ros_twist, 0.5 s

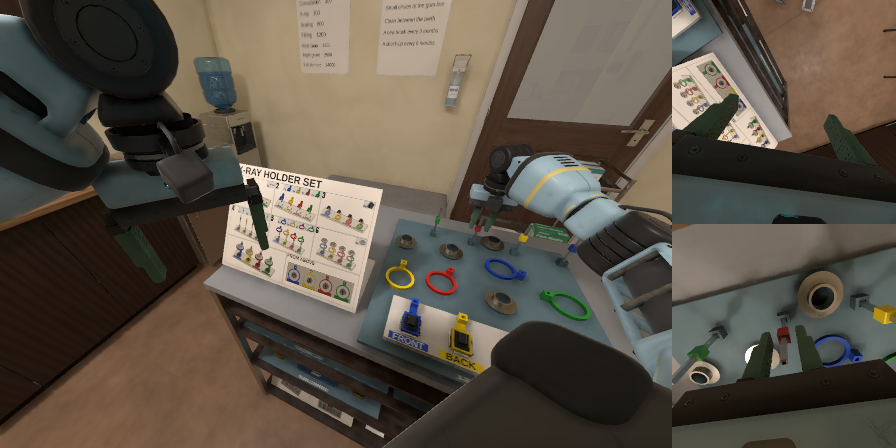R 472 -682 948, 0 0 -100, -77 -64 0, 30. L 432 5 1161, 0 0 -100, 0 100 0, 110. Base. Camera 179 -40 1356, 72 -37 -59, -45 -89 0

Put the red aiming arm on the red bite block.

right_twist: {linear: {x: 0.000, y: 0.000, z: -0.015}, angular: {x: 0.00, y: 0.00, z: 0.00}}
right_gripper: {position: 0.030}
left_twist: {linear: {x: 0.000, y: 0.000, z: 0.000}, angular: {x: 0.00, y: 0.00, z: 0.00}}
left_gripper: {position: 0.110}
cmd_vel: {linear: {x: 0.000, y: 0.000}, angular: {z: 0.000}}
